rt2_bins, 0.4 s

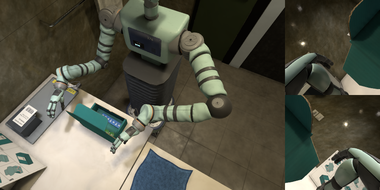R 594 -225 996, 61 20 -77, 73 23 64, 72, tips 13 -3 105, 18 82 105, 4 82 106. L 579 141 995, 63 -15 -77, -75 17 -64, 72, tips 13 3 105, 18 -82 105, 4 -81 105. Base. Camera 660 331 1757, -41 -26 -87, -50 86 -2

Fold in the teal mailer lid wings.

0 128 128 128 128 128 128 29 128 128 128 128 128 128 128 128 128 128 127 128 128 128 128 28 128 128 128 128 128 128 128 128 128 128 128 128
